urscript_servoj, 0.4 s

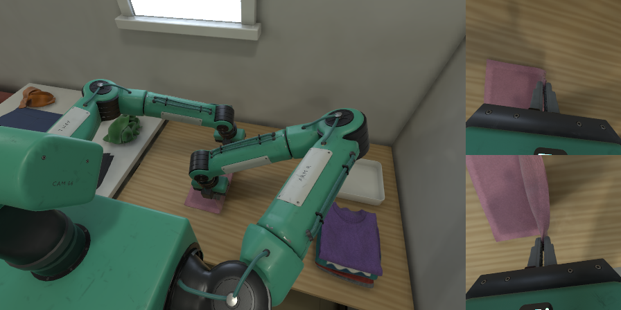R joints 97 24 -116 127 74 -73 105, 411 -70 117, 12 -5 -99, 1 -100 5, 4. L joints 91 7 -108 81 80 -66 79, 642 -70 119, 24 -6 -97, 0 -100 7, 4. Torso joints 629. Base. Camera 16 -287 871, 60 22 -77, 28 -96 -5
servoj([1.6956, 0.4164, -2.0214, 2.2197, 1.2998, -1.2684, 1.8375]) # right
rq_move(245) # right
servoj([1.5914, 0.1173, -1.8811, 1.4190, 1.4021, -1.1469, 1.3772]) # left
rq_move(245) # left
set_torso([0.629])
set_base([0.000, 0.000, 0.0000])

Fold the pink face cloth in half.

servoj([1.6967, 0.2213, -2.0100, 2.0923, 1.4060, -1.3634, 1.8839]) # right
rq_move(255) # right
servoj([1.5772, 0.2864, -1.8771, 1.5302, 1.4150, -0.9929, 1.3062]) # left
rq_move(255) # left
set_torso([0.625])
set_base([0.000, 0.000, -0.0001])
